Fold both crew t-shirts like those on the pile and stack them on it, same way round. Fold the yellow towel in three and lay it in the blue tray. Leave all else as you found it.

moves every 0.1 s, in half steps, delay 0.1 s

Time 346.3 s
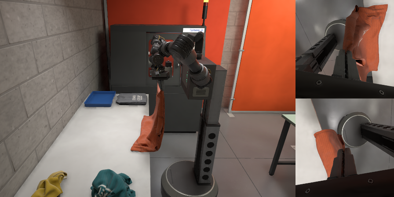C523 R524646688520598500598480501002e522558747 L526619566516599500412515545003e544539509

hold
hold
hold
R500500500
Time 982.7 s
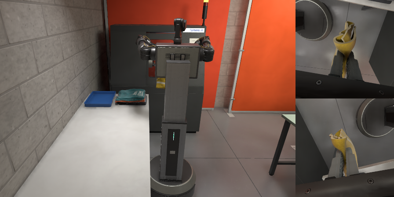C523 R590657767501600499494499400007e645562764 L538657769500600500506500600009e484561772

B505500512
B510500521
R497502505500500500500 L497502505 B513500530
B517501538
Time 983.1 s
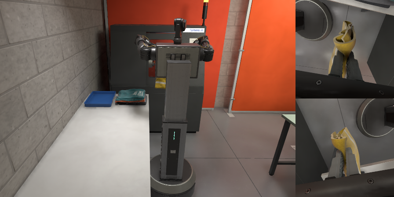C523 R586657769500600500498500400007e641562769 L534657770500600500502500600009e481561772

L494502503 B521501545
L496500499 B524501551
R498498498 L498500498500498500500 B527501557
B530502563
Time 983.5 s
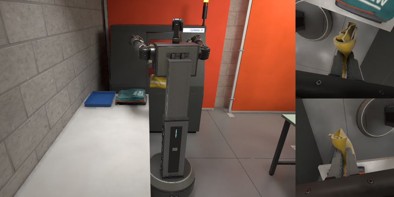C523 R570657781500600500511500401007e627562786 L519657775500600500489500599009e467561769

R498500500500498500500 L498500500 B533502569
B535502574
B536503577
L498500498500498500500 B538503581
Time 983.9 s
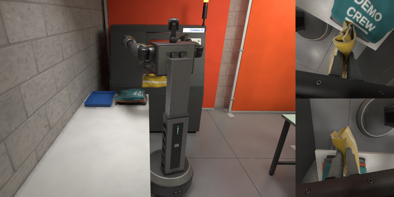C523 R545657794500600500532500405007e600562810 L496657778500600500468500595009e446562762

R497498496 B539503583
B540503584
L500498498500498500500 B541504588
L498500498 B541504586
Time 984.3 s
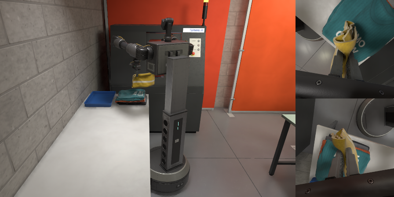C523 R511657802500600500554500416007e561562831 L467657774500600500446500584009e424562747

B540504585
B540503583
B539503581
L502498498 B538503579
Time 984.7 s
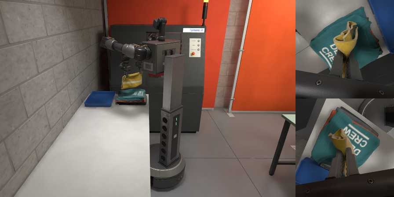C523 R475657802501600500573500432007e517562842 L440657764500600500427500568009e405562726

B536503578
B534503572
B531503566
B529502561
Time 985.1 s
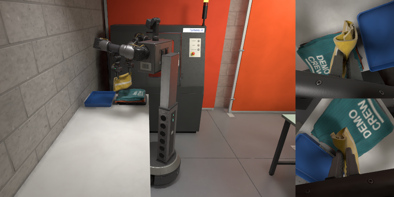C523 R441657793500600500588500452007e467562842 L417657747500600500412500548009e391562700

B526502553
R504498501 L504498501 B523502548
B520502541
B516501534
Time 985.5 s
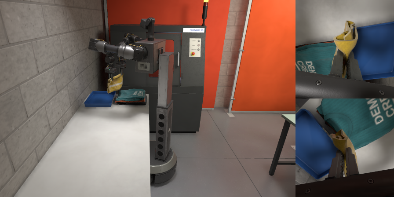C523 R425657785500600500593500464007e446562837 L406657737500600500407500536009e387562688

R502498502 B512501527
B509501520
L504498501 B505501512
R505500503
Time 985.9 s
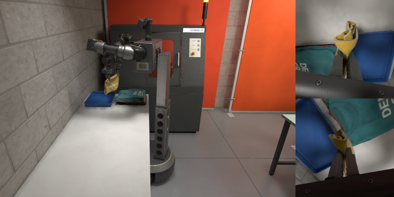C523 R416657780500600500595500470007e432562833 L401657731500600500404500529009e385562679

R505500503 L503498504
hold
hold
hold
